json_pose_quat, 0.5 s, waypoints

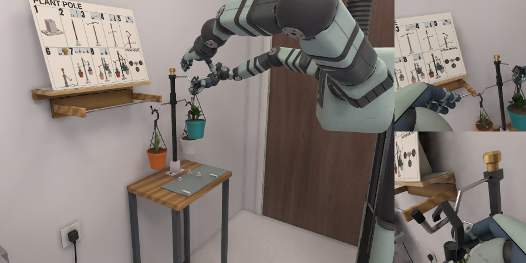R 640 -342 1159, 4 86 -52, 100 -4 1, 9, tips 13 28 104, 19 50 105, 6 50 105, -9 36 47. L 494 63 1288, -4 -70 -72, -92 30 -24, 81, tips 13 10 103, 18 -89 104, 3 -89 105, -11 -90 102. Base. Camera 245 959 1333, 27 -93 -26, -96 -28 -1
{"right": {"position": [0.640, -0.342, 1.159], "rotation": [0.338, -0.628, -0.603, -0.357], "gripper": 0.009, "thumb": [0.013, 0.028, 0.104], "index": [0.019, 0.050, 0.105], "middle": [0.006, 0.050, 0.105], "ring": [-0.009, 0.036, 0.047]}, "left": {"position": [0.494, 0.063, 1.288], "rotation": [0.223, 0.510, -0.774, 0.304], "gripper": 0.081, "thumb": [0.013, 0.010, 0.103], "index": [0.018, -0.089, 0.104], "middle": [0.003, -0.089, 0.105], "ring": [-0.011, -0.090, 0.102]}, "base": [0.000, 0.000, 0.000]}

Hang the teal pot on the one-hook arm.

{"right": {"position": [0.641, -0.339, 1.137], "rotation": [0.345, -0.617, -0.614, -0.351], "gripper": 0.000, "thumb": [0.016, 0.045, 0.098], "index": [0.019, 0.042, 0.102], "middle": [0.005, 0.042, 0.101]}}
